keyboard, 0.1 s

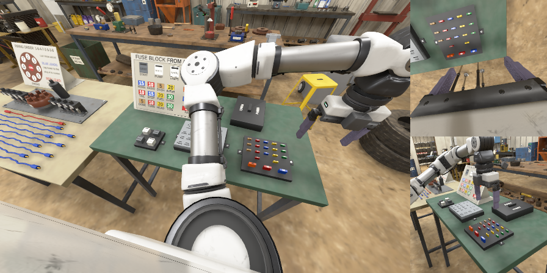R 341 307 252, 0 100 0, 97 0 -23, 110. Base. Camera 541, 0 77 64, 100 0 0

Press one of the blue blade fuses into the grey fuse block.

B 0 11 -0.2
